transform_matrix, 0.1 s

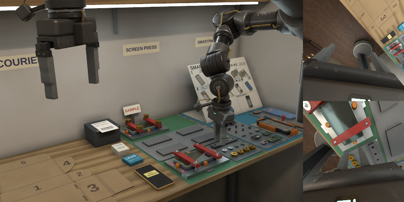R 376 -229 921, 0 0 -100, 69 -73 0, 30. L 516 367 1258, 0 0 -100, 0 -100 0, 110. Base. Camera 133 802 1391, 43 -85 -29, -90 -44 -3
right matrix: 0.726 0.688 0.001 0.376 0.688 -0.726 0.000 -0.229 0.001 0.000 -1.000 0.921; gripper: 0.030
left matrix: 1.000 0.001 -0.001 0.516 0.001 -1.000 -0.001 0.367 -0.001 0.001 -1.000 1.258; gripper: 0.110
base: 0.000 0.000 0.000

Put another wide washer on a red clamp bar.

right matrix: 0.552 0.834 -0.007 0.369 0.834 -0.552 -0.005 -0.256 -0.008 -0.003 -1.000 0.910
left matrix: 1.000 0.001 0.000 0.516 0.001 -1.000 0.000 0.367 0.000 0.000 -1.000 1.258
